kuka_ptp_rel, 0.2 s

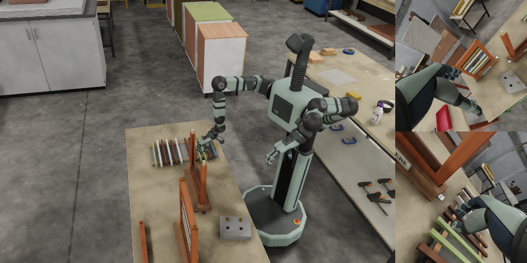R joints 105 19 7 111 14 50 5, 468 -287 87, 10 -2 -99, 94 -31 10, 16, tips 12 25 104, 20 53 106, 5 53 105, -8 34 56. L joints 158 39 29 66 56 -48 -78, 539 381 576, -1 0 -100, -94 33 1, 81, tips 13 10 103, 18 -89 104, 3 -89 105, -11 -90 102. Torso joints 809. Base. Camera 1321 995 1422, -43 -67 -61, -85 53 2

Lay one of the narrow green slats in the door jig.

R: PTP_REL {A1 0.00, A2 2.20, A3 -10.29, A4 1.89, A5 -16.04, A6 2.32, A7 -9.41}
